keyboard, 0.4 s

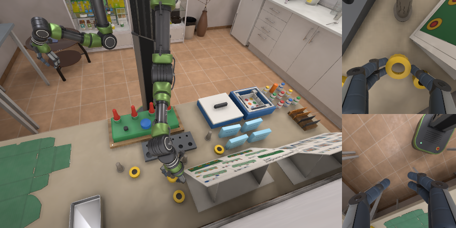R -711 601 855, 0 100 0, 99 0 -14, 37, tips 0 -28 146, 12 27 147, -12 26 147. L 38 772 246, 0 100 0, 81 0 -59, 43, tips 0 30 145, 12 -31 146, -12 -30 147. Base. Camera 814, 3 78 63, 100 -4 0

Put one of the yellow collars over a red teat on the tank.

L> a41 r41 w63 e5 x14
